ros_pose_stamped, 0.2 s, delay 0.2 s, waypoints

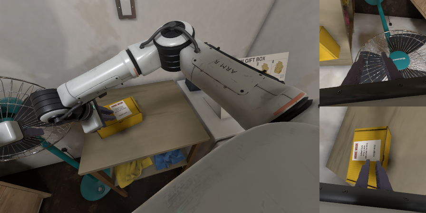R 532 -49 970, 43 -39 -82, -88 3 -47, 17. L 549 210 1017, 64 -3 -77, 5 100 0, 50. Base. Head -33 46. Camera 137 -44 1368, 58 -38 -72, -55 -84 0
right_pose: {position: {x: 0.5319, y: -0.0488, z: 0.9700}, orientation: {x: -0.629, y: 0.716, z: -0.302, w: 0.032}}
right_gripper: {position: 0.0170}
left_pose: {position: {x: 0.5486, y: 0.2101, z: 1.0166}, orientation: {x: 0.023, y: 0.940, z: -0.007, w: 0.341}}
left_gripper: {position: 0.0497}
base: {forward: 0.0000, left: 0.0000, turn_left: 0.000}
head: {pan: -0.581, tilt: 0.800}

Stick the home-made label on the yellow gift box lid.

right_pose: {position: {x: 0.5336, y: -0.0499, z: 0.9820}, orientation: {x: -0.625, y: 0.719, z: -0.302, w: 0.031}}
left_pose: {position: {x: 0.5486, y: 0.2100, z: 1.0166}, orientation: {x: 0.023, y: 0.937, z: -0.007, w: 0.348}}
head: {pan: -0.582, tilt: 0.799}
